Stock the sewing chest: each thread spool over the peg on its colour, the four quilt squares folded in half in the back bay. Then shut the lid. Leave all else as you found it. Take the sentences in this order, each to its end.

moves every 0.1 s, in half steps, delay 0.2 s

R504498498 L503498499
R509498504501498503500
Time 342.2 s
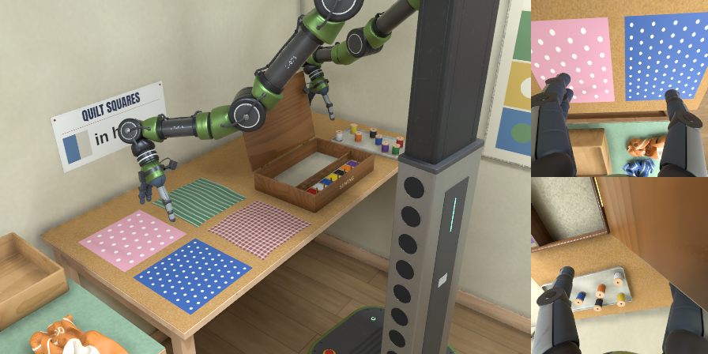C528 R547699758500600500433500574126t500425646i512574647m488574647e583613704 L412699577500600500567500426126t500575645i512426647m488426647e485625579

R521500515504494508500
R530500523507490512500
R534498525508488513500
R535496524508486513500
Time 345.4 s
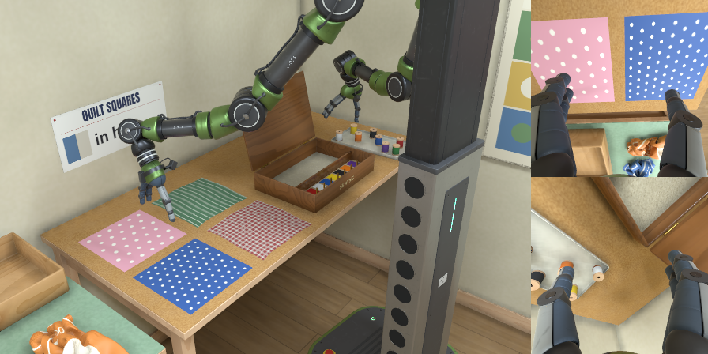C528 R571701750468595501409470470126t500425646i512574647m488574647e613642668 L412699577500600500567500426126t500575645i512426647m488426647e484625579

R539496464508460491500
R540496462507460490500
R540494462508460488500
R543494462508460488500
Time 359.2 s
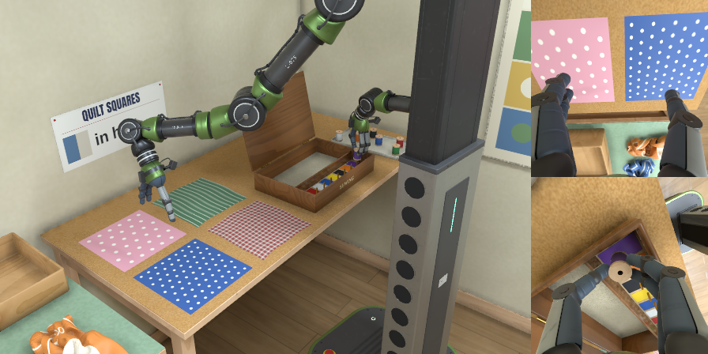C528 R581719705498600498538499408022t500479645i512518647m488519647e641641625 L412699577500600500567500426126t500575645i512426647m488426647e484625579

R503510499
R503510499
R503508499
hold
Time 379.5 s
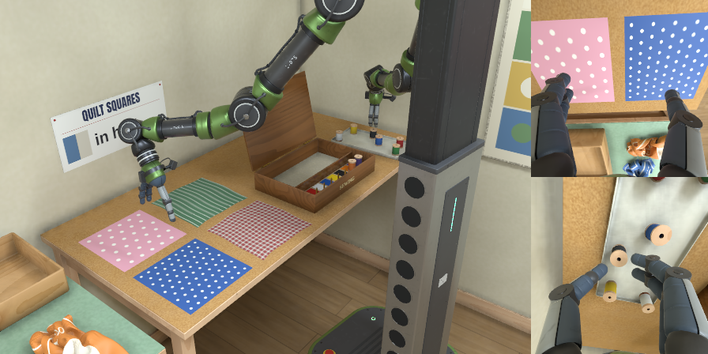C528 R611719778500600500470500405033t500474646i512524647m488525647e619639679 L412699577500600500567500426126t500575645i512426647m488426647e484625579

R503522499
R500528500
R500532500
R502534501
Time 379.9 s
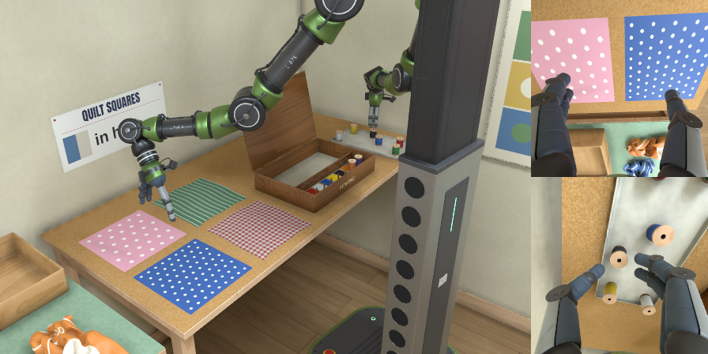C528 R611721778500600500470500405042t500470646i512529647m488529647e619639680 L412699577500600500567500426126t500575645i512426647m488426647e484625579

R502530501
R503524499
R501514498
hold
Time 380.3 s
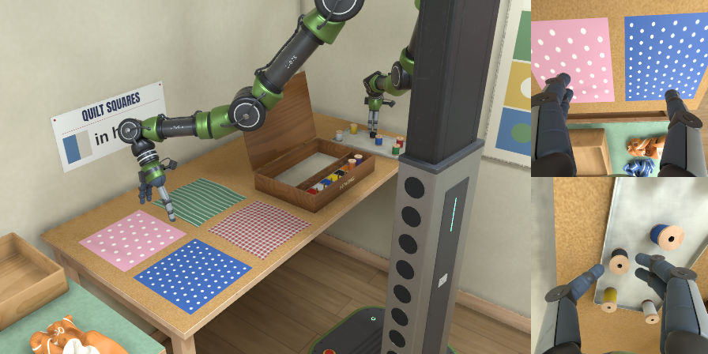C528 R610727778500600500470500405043t500470646i512530647m488529647e618638683 L412699577500600500567500426126t500575645i512426647m488426647e484625579

R501502498
hold
hold
hold
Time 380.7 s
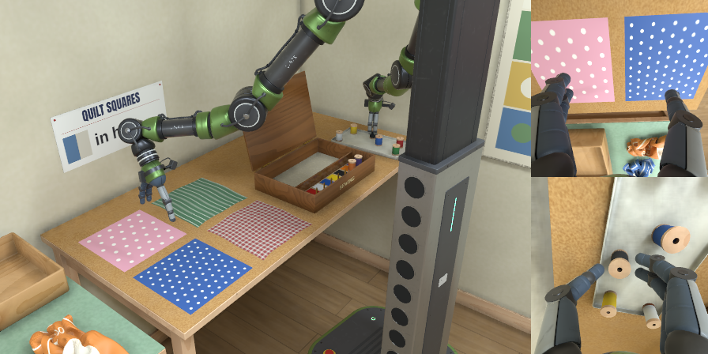C528 R610729778500600500470500405043t500470646i512530647m488529647e618638683 L412699577500600500567500426126t500575645i512426647m488426647e484625579

Rt500506500i500495500m500494500
hold
Rt500506500i500495500m500494500
Rt500506500i500495500m500494500
Rt500506500i500495500m500494500
Rt500506500i500495500m500494500
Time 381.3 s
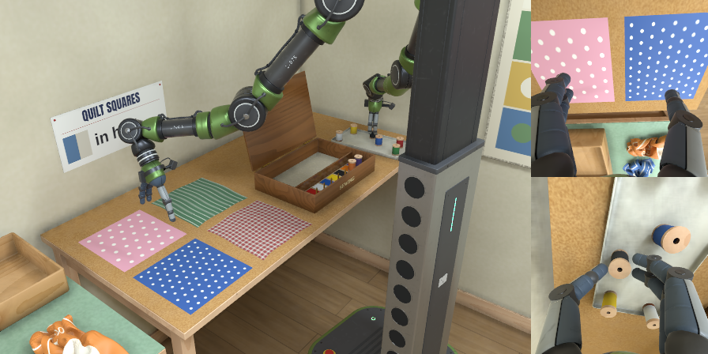C528 R610729778500600500470500405033t500475646i512526647m488524647e618638683 L412699577500600500567500426126t500575645i512426647m488426647e484625579

Rt500501500i500495500m500497500
Ri500494500m500499499
Rt500506498i500497499m500495498
Rt500511496i500496498m500493497
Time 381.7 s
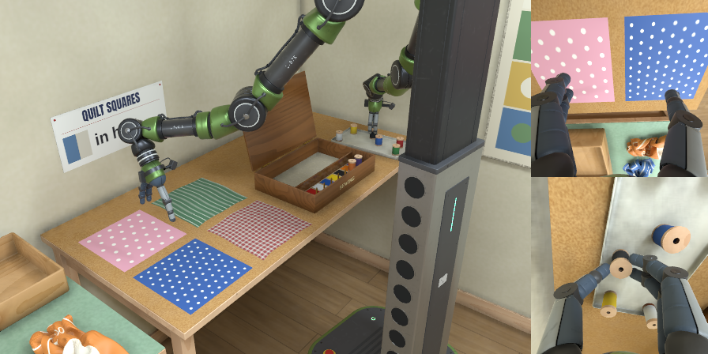C528 R610729778500600500470500405024t500479646i512521647m488520648e618638683 L412699577500600500567500426126t500575645i512426647m488426647e484625579

Rt500512496m500493498
Rt500510497i500495498
Ri500494498m500492498
Rt500508498
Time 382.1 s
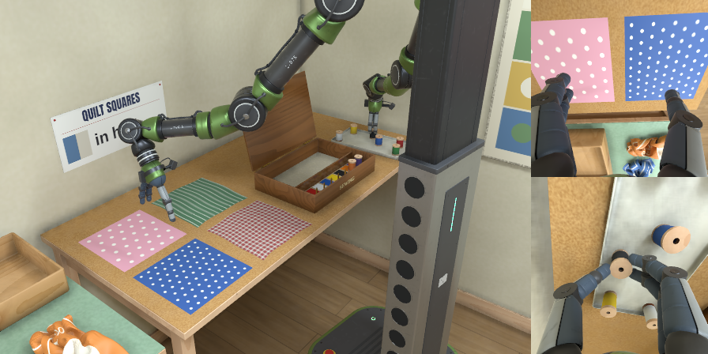C528 R610729778500600500470500405022t500481645i512520647m488520647e618638683 L412699577500600500567500426126t500575645i512426647m488426647e484625579

hold
hold
R501476498
R501452498500498500500
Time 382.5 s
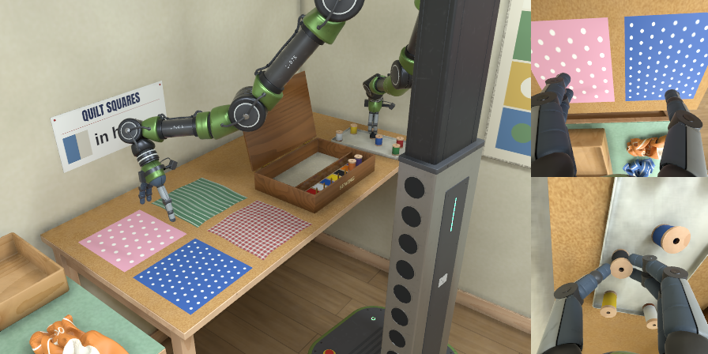C528 R610729778500600500470500405022t500481646i512520647m488520647e618638683 L412699577500600500567500426126t500575645i512426647m488426647e484625579

R501426498502494501500
R500412493500490500500
R492416473499484502500
R479424449499480502500
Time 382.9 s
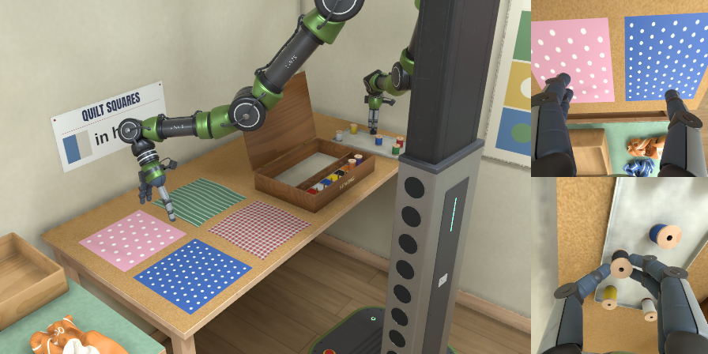C528 R610723779500600500471500404022t500481646i512520647m488520647e618639681 L412699577500600500567500426126t500575645i512426647m488426647e484625579

R463438419500476500500t500510497i500493498
R451448394500474500500t500511496i500492497m500490497
R446464381500472500500t500512496i500491497
R446476378499472502500
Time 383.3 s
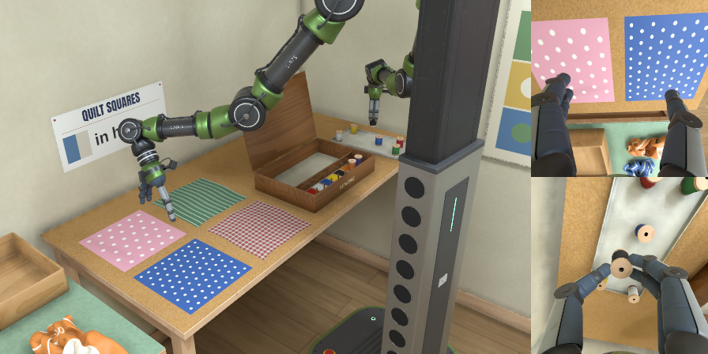C528 R608710772500600500480500402022t500481646i512520647m488520647e620642670 L412699577500600500567500426126t500575645i512426647m488426647e484625579

R448488385499470502500
R450494388499470502500t500511496m500489497
R453498392499468502500
R453500392500468500500
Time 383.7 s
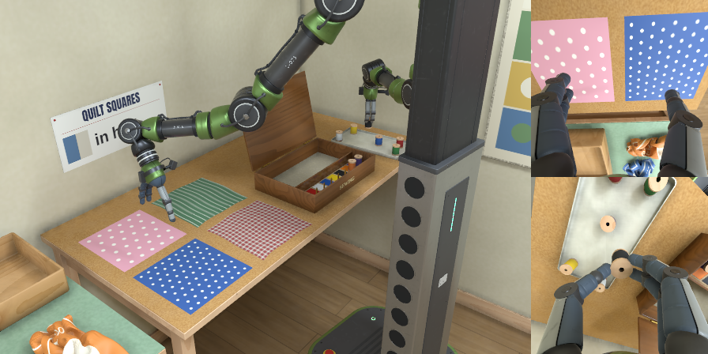C528 R597705751500600501498501400022t500481646i512520646m488520647e623645649 L412699577500600500567500426126t500575645i512426647m488426647e484625579

R451500394500466500500
R453500392500466500500t500510497i500493498m500491497
R453498392499468502500t500511496i500492498m500490497
R453498392499468502500
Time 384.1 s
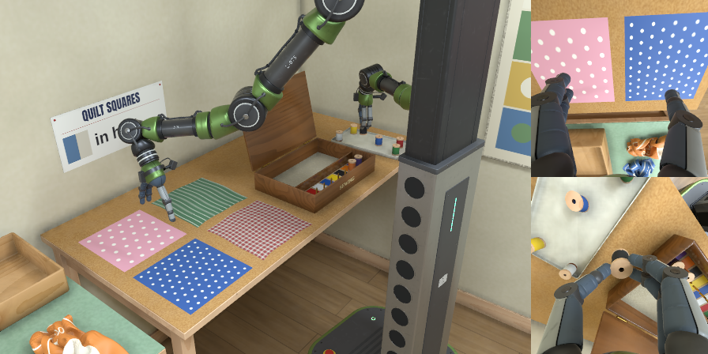C528 R590705736500600501514501401021t500481646i512520646m488520647e627645639 L412699577500600500567500426126t500575645i512426647m488426647e484625579

R451500391497468501500
R451500391497466501500i500491497
R450500388499466502500
R450500388499468502500
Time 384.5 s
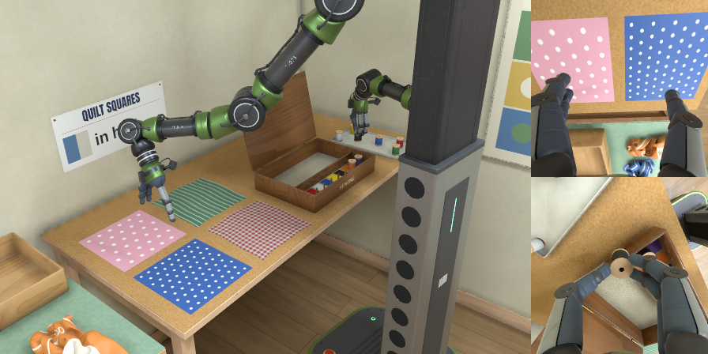C528 R582705719500600501531501405022t500481646i512520647m488520647e635643630 L412699577500600500567500426126t500575645i512426647m488426647e484625579

R450500388499468502500
R452500390499468502500
R459500404499472502500
R467500424499478502500
